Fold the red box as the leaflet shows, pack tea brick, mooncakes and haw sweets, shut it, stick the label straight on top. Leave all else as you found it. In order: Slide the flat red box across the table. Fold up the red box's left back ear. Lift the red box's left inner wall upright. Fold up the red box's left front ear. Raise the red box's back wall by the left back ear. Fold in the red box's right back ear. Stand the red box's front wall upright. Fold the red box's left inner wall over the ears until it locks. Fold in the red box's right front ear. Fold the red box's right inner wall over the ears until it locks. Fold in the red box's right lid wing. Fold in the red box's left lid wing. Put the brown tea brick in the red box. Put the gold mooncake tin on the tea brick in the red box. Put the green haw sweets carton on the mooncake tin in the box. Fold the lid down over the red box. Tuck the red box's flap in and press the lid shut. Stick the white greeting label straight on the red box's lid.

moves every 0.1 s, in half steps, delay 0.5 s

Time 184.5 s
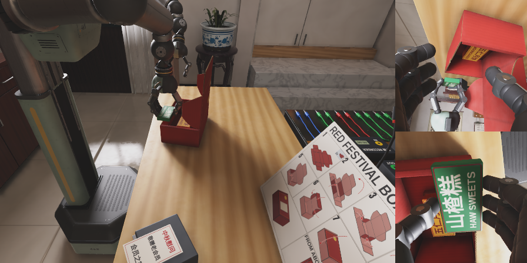C536 R474614442500600500402500519045t500468645i523530647m500531647r477531647e465513375 L481603512500574433600502502054t500537645i523464647m500464647r477464646e429518608

R505544503 L503494497494500500500t500499500i500501500m500501500r500501500
R499542496 Lt500499500i500501500m500501500
R497532497 L496498496t500495499i500503500m500503500r500503500
R499516499 Lt500499500i500501500m500501500r500501500
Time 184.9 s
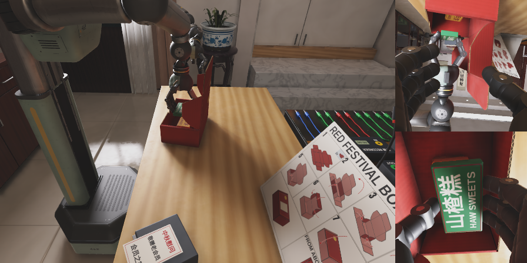C536 R488620457500600500402500519045t500468645i523530647m500531647r477531647e472517393 L500598521499540408600501499048t500534645i523468647m500468647r477468647e431528607

Li500501500m500501500r500502500
hold
hold
hold
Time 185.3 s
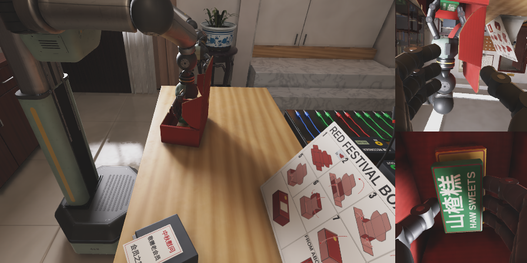C536 R491631460500600500402500519045t500468645i523530647m500531647r477531647e473524397 L503596523498531405600500498044t500532645i523469647m500469647r477469647e432532606

hold
L496496496
hold
hold
hold
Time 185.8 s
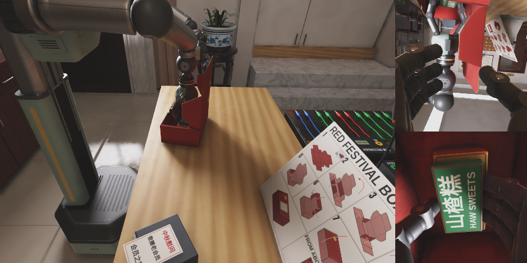C536 R491632460500600500402500518045t500468645i523530646m500530646r477531647e473525398 L504597523499531405600500498041t500530645i523471647m500471647r477471647e432532606

R499498499
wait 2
R497498497500500500500
Ri500495499m500495499
R499500499t500504499i500498499m500498499r500498499
